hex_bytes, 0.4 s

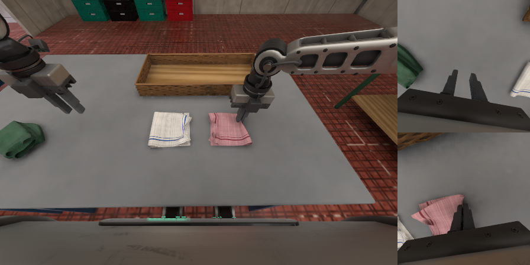R 146 359 303, -6 100 1, 100 6 1, 2. L -367 281 274, 0 100 0, 100 0 2, 29. Base. Head 0 56. Camera 1173, 0 83 56, 100 0 0

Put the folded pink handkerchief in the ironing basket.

7F97E77B5801806800FFF800800800800800800BD5800800800800800
